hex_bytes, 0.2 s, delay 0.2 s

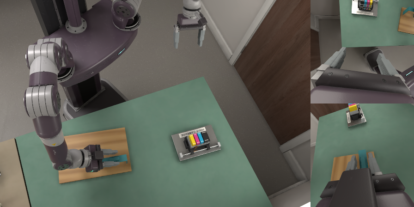R -51 1145 274, 80 57 17, 21 0 -98, 37. L 232 953 716, 7 90 -43, -98 -1 -18, 94. Base. Camera 1234, 9 91 41, 100 -10 0

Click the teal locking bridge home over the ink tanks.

7F97FF8068008008009C4800800800800800800000800800800
